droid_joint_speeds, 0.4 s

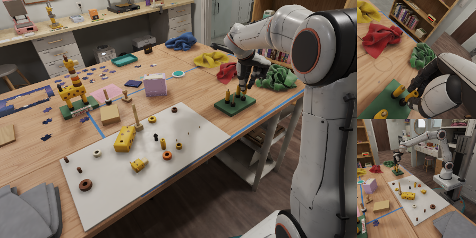R joints 25 15 96 -55 55 58, 606 -358 102, 4 -4 -100, 27 -96 5, 8, tips 21 50 177, 35 79 179, 9 79 178, -15 61 80, -31 60 72. Torso joints 286. Base. Camera 36 286 586, 69 -36 -63, -50 -86 -7

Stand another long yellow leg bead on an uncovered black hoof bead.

[0.00, 0.04, 0.05, -0.04, -0.08, 0.11, 1.00, 0.000, 0.000, 0.000, 0.000, 0.000, 0.000, 0.000, 0.000, 0.000, 0.000, 0.000, 0.000, 0.000, 0.000, 0.000, 0.000, 0.000, 0.000, 0.000]
